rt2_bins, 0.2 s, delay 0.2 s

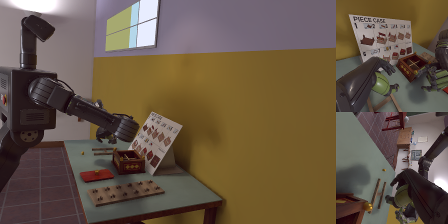R 429 38 113, 48 53 -70, -74 67 0, 18, tips 15 24 124, 15 70 126, 7 43 74, -10 40 66, -21 39 59. L 513 119 138, -38 -60 -70, -83 56 -3, 34, tips 15 -22 125, 23 -71 126, 6 -71 126, -10 -40 66, -22 -39 60. Base. Camera -259 -1228 535, 66 73 -15, 75 -66 10

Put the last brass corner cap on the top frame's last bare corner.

0 113 161 120 128 128 143 209 128 128 128 128 128 128 128 128 128 128 128 128 128 128 128 128 128 128 128 128 128 164 128 128 128 128 128 128 128 128 128 128 128 128 128 128 128 128 128 128
